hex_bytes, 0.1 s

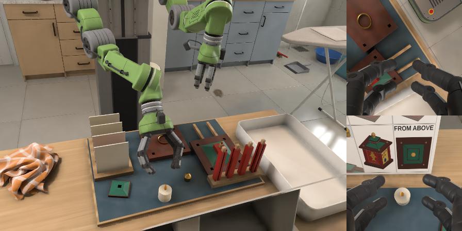R 18 553 522, 25 68 -68, -94 0 -34, 54, tips 18 -35 147, 18 35 147, -18 35 147, -18 -35 147. L 145 459 836, -3 100 -1, 30 2 95, 21, tips 18 19 146, 18 -19 146, -18 -19 146, -18 19 146. Base. Camera 679, 5 59 81, 100 -8 0

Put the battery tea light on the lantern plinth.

7F97F28338058097FE931800800800800800800800800800800800800800800800800800800D52800800800800800800800800800800800800800800800
